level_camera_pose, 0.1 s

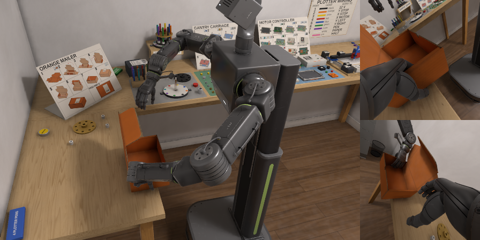R -142 732 1163, -7 99 -12, -48 -14 -87, 60, tips 13 3 104, 18 75 105, 3 76 105, -10 76 102, -23 77 91. L -107 897 828, 21 98 3, 18 0 -98, 24, tips 12 -21 104, 18 -57 105, 3 -57 106, -10 -58 102, -23 -60 92. Base. Camera 1769, 0 57 82, 100 -1 0
R464683541493599488452486413060t500500500i500500500m500500500r500500500l500500500 L473724457521598503518500402024t500500500i500500500m500500500r500500500l500500500 B500500500

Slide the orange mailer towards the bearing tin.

Rl499500501 L473725457522597503517500401014t500495500i500504500m500506499r500505500l500505500
